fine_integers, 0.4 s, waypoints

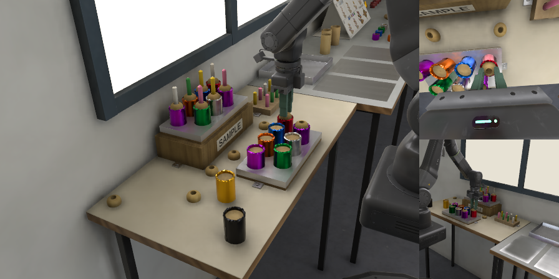R 441 -101 95, 0 0 -100, 0 -100 0, 22. Base. Camera 60 863 607, 48 -72 -50, -85 -52 -7
44057,-10100,9524,-31383,-21,-31,2217,0,0,0

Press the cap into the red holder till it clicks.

47381,-11537,10972,-31386,-28,-37,5214,9,12,1
